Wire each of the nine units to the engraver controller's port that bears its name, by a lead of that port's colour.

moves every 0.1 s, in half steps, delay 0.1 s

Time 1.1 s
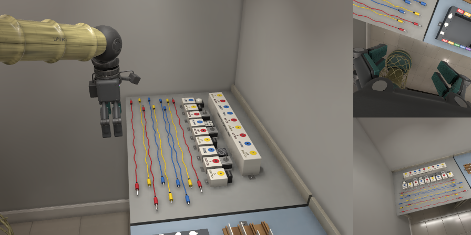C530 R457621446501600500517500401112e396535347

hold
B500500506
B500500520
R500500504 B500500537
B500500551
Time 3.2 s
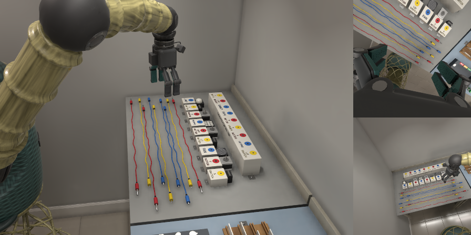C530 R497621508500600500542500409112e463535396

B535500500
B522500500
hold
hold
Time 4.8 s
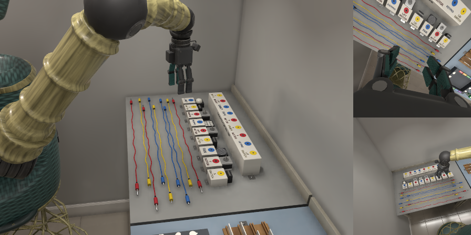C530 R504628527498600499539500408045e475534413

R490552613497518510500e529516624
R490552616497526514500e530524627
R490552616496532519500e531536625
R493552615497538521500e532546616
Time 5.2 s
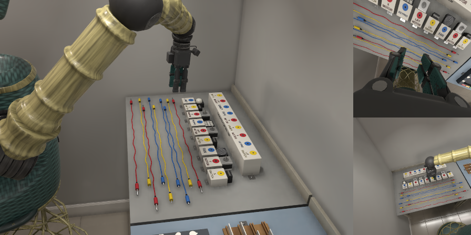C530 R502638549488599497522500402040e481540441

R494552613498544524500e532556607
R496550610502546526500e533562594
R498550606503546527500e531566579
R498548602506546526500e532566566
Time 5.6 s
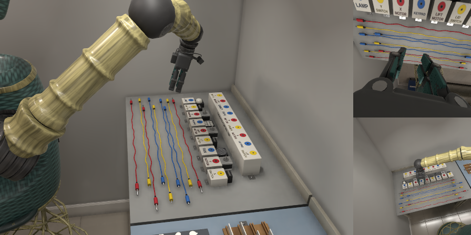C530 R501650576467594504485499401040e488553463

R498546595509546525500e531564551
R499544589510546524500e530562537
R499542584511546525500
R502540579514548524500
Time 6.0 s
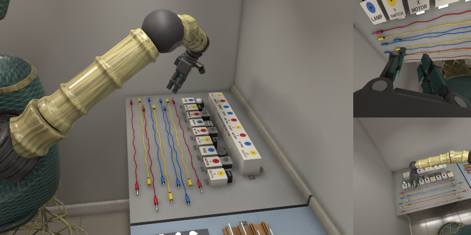C530 R500660595454586523453499412040e494566473

R503540573517548523500
R502536567518546521500
R500536562519546520500
R500534557523548517500
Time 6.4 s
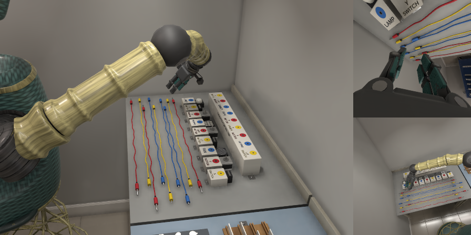C530 R500668610454574549426499432040e499577475

R501532551523548515500e533546473
R503530545524548514500
R500530541525546512500
R500530537526546510500
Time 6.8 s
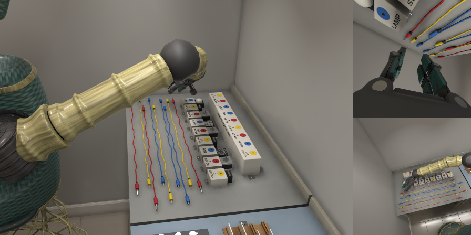C530 R500674619466561572410500457040e505586471

R499530534527546508500
R499534534527544506500
R497538535523540504500
R498536529515526502500
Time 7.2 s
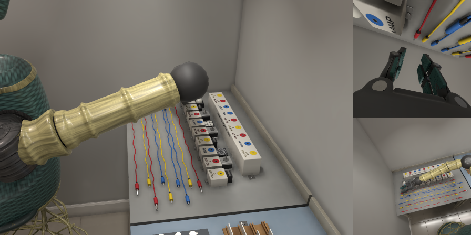C530 R499683628491544589401500490040e512604468

R499530518
R501516507
hold
hold
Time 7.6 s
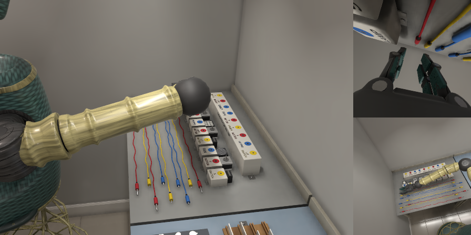C530 R499686630493542590400500492040e513611469

hold
R501516498500500500480
R502530497
R502536497
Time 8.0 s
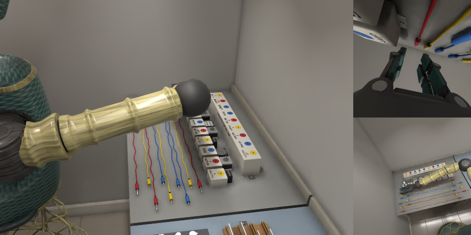C530 R499690629493542590400500492020e513614469

R501530498
R500522500
R500516500499500502480
R500508500
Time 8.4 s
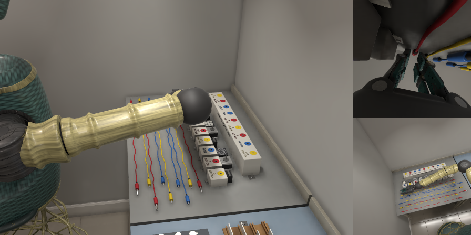C530 R499694629493542590400500492013e514619469

hold
hold
R498502499500500500500
R498490499
R501472498500494500500
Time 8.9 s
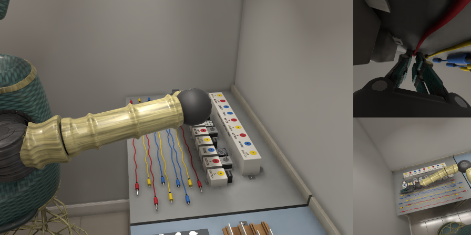C530 R499694629493542590400500492012e514619468

R505450496500478500500
R508438490500462500500
R512434486496454500500e498470492
R514432483492452498500
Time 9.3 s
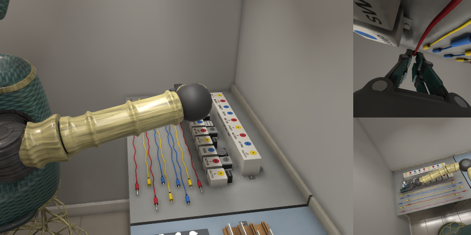C530 R500683628476543587404500473012e514612466

R514430478478460490500
R511432476466470483500e451370546
R511440476458478477500e436360558
R511452476456484473500e426372564
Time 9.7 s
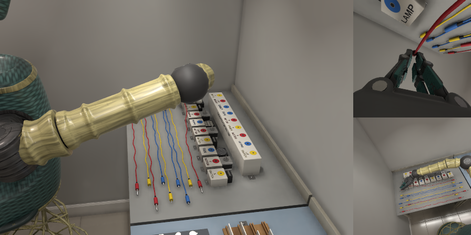C530 R504668622459563566415500447012e505590474

R515458474455484470500
R512464470455484470500
R513468468457484469500
R513474468458484468500e426438559
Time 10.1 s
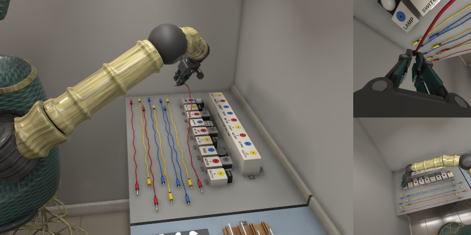C530 R507660616470588538422500438012e489569486

R515480465459484466500e434454553
R516486463460484464500e434460553
R516494463462484465500
R514498462463484463500
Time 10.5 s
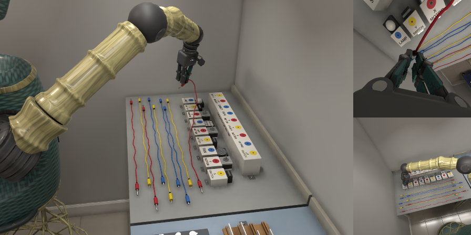C530 R510657609488598512428500430012e475560497

R514504462464484462500
R517510461465484460500e438482546
R518518460465484460500e462494531
R522530457469482462500e483502518
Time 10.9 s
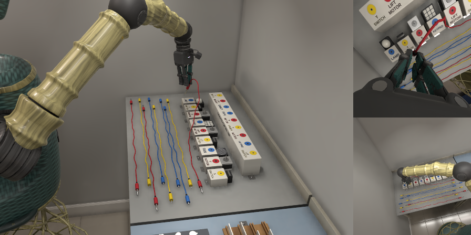C530 R514659599520597485438500421012e463556505

R529548456479482472500e518516496
R532564458489484483500e531522490
R529558473495490493500e523520497
R515540490e512516507
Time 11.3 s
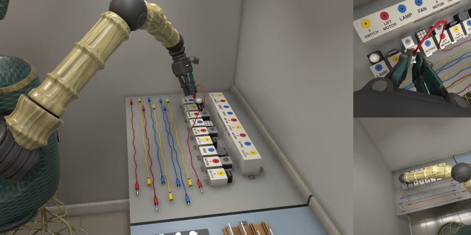C530 R521671591535591478447500415012e467560505

R504520500e505510507
R500506500e501504503
hold
hold
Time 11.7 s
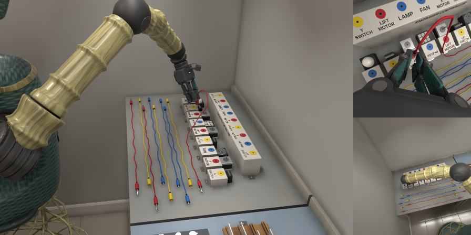C530 R521673591536591478448500415012e468561506

hold
hold
R499506497505500496500
R498514495509500491500
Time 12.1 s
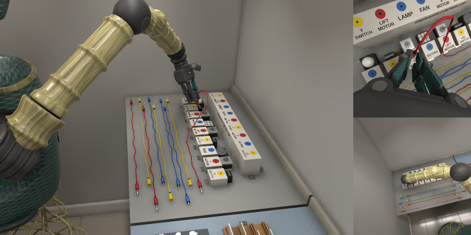C530 R521674591537591479447501415012e467560505

R496518495509500491500e497490494
R497520498508500493500e508500493
R501520498e516508493
R500516500e519514495
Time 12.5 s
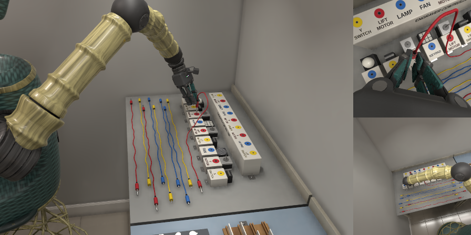C530 R521678591541590484448509415012e468560504

R499512502e513512498
R500512500e505508503
R500512500e503506504
R500512500e501506503
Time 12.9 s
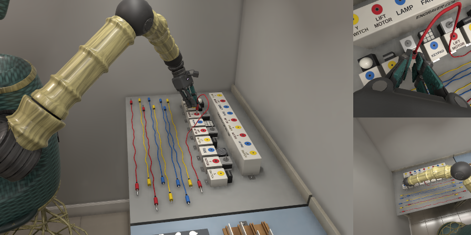C530 R521681591541590484448509415012e470562504

R500512500e500506504
R500512500e503506504
R500508500498500503500e512510500
R500502500495500509500
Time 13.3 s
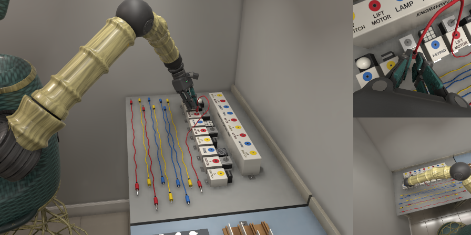C530 R521683591541590483448508415012e471563505

R501500498493500512500
R501502498493500512500
R500508500
R499514502
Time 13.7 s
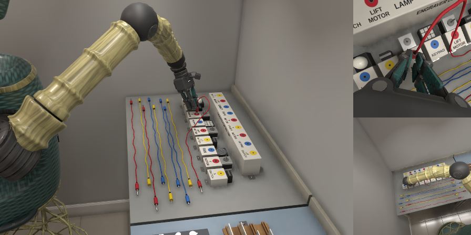C530 R521683591534592480448501415012e474567504

R498522499
R498526499
R500528500
R500524500
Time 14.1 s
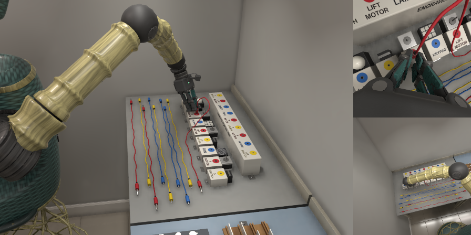C530 R521686591535591479447501415012e474568506

R500520500
hold
hold
hold
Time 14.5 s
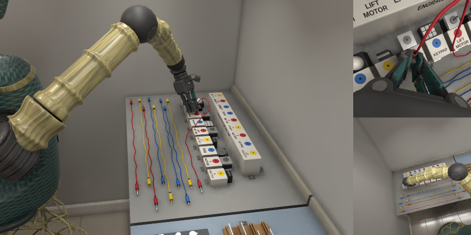C530 R521686591536591479447501415012e473568507

R500510500
R500500500
R500498500
Re509504491
hold
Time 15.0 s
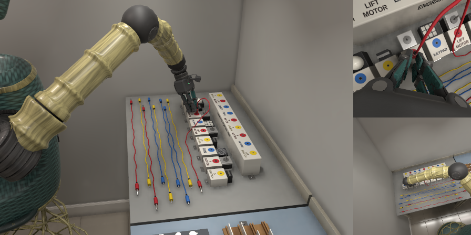C530 R521686591534592479448500415012e474568505

hold
R500498500500500500512
hold
hold
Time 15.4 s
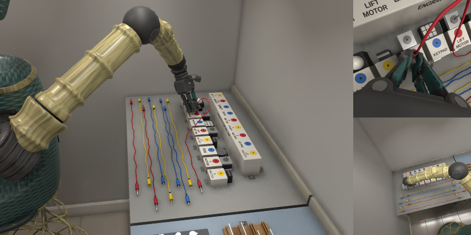C530 R521686591534592479448500415023e475568505

hold
R498498499
R498486499
R499468497
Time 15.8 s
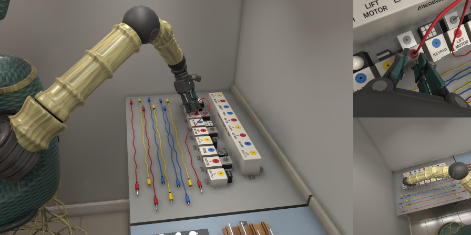C530 R521684591534592479448500415024e474567505

R500440488
R499418477501496503500e497450455
R498416462504482509500e517444420
R497432448507466516500e534448393
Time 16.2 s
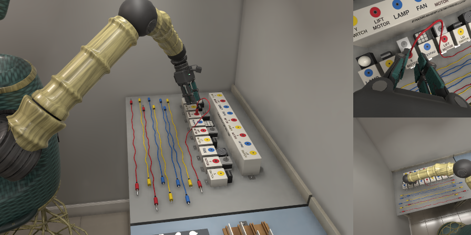C530 R520667584532594485456500410024e474557494

R498452446507458520500e546466384
R498466451508456523500e556490387
R498474453506456526500e559506393
R500478450503456527500e558520400
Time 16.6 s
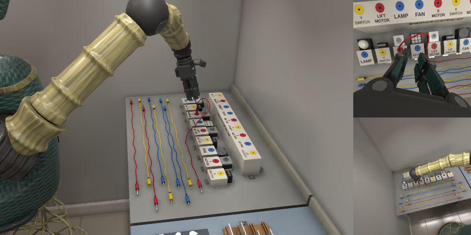C530 R520660573518598498488500401024e485553470

R501480448502456526500e557530406
R502484446500456525500e554538416
R502486446497458526500e548540426
R502488444494458527500e541540438
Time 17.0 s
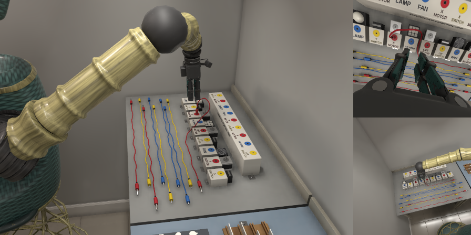C530 R520656563503600501516500401024e496560451

R503488442493456526500e535540449
R504490440491456525500e531538457
R504492438488456525500e525534468
R504494436486456524500e520530477
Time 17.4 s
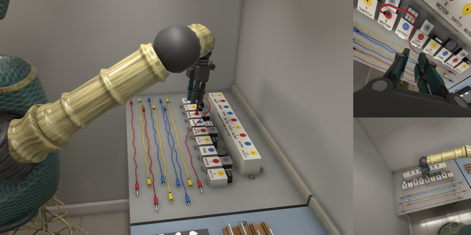C530 R521653550486599492548500412024e503567441

R504496436484456521500e516526484
R504498436482456520500
R504500436480456519500
R503502433479456518500
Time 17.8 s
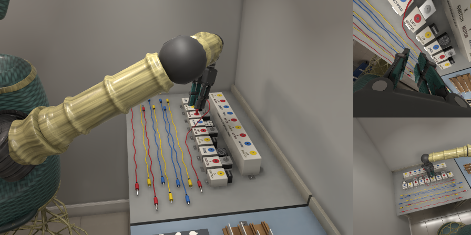C530 R523653534477593472577500436024e506571437

R503504433477456517500e505512498
R502506435476456514500e496496507
R501510436475456511500e479466521
R500510438475456509516e466446532
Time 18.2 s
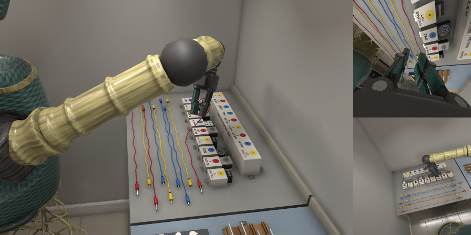C530 R523654521480585452592500460024e504569438

R500510438475456509500e461440538
R501514436474456506500e455436544
R501518436473456503500e456444542
R497520439472456501500e456452542
